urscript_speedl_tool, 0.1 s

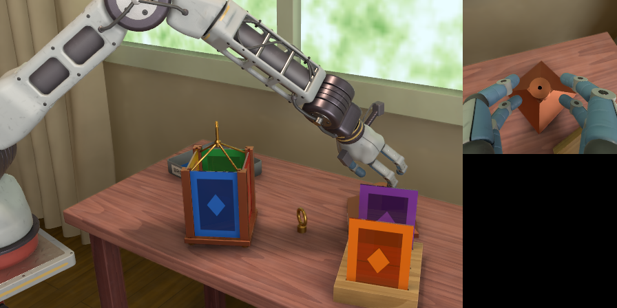R 287 534 1098, 51 76 40, 62 0 -78, 59, tips 18 -37 147, 18 38 147, -18 38 147, -18 -37 147. Base. Camera 658, -2 40 92, 100 4 0

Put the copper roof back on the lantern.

speedl(in_tool([-0.007, 0.001, 0.034, 0.00, 0.00, 0.00]), a=5)
rq_move(134)
set_thumb([0.000, 0.000, 0.000])
set_index([0.000, 0.000, 0.000])
set_middle([0.000, 0.000, 0.000])
set_ring([0.000, 0.000, 0.000])
set_base([0.000, 0.000, 0.00])
